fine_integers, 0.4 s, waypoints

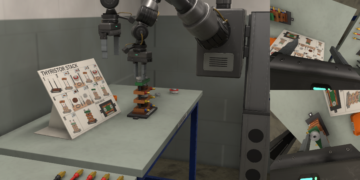R 415 47 190, 0 0 -100, 95 -31 0, 32. L 449 312 328, 0 0 -100, 0 100 0, 110. Base. Camera -77 1574 487, 31 -92 -22, -95 -32 0
41472,4694,19050,-25435,-18421,22,3228,44886,31157,32799,0,-31410,11,11000,0,0,0

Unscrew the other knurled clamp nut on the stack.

41504,4637,19019,-14705,-27758,28,2392,44898,31115,32797,0,-31408,7,11000,12,1,-1
